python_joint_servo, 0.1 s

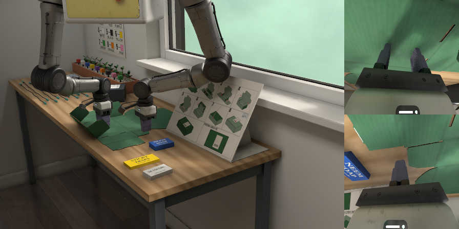R joints 24 17 -96 94 23 -75 130, 199 -4 818, 0 1 -100, 64 77 1, 0. L joints -15 8 -7 93 6 -78 -32, 285 246 795, 0 0 -100, 64 77 0, 50. Torso joints 577. Base. Camera -1323 -676 1421, 89 32 -31, 33 -94 -3
right.servo_j([0.420, 0.298, -1.672, 1.640, 0.399, -1.316, 2.260])
right.gripper.move(0.000)
left.servo_j([-0.255, 0.144, -0.126, 1.625, 0.110, -1.353, -0.554])
left.gripper.move(0.050)
torso.move(0.577)
base.move(0.000, 0.000, 0.000)

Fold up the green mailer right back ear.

right.servo_j([0.419, 0.298, -1.673, 1.643, 0.398, -1.319, 2.262])
right.gripper.move(0.001)
left.servo_j([-0.253, 0.143, -0.127, 1.603, 0.110, -1.334, -0.557])
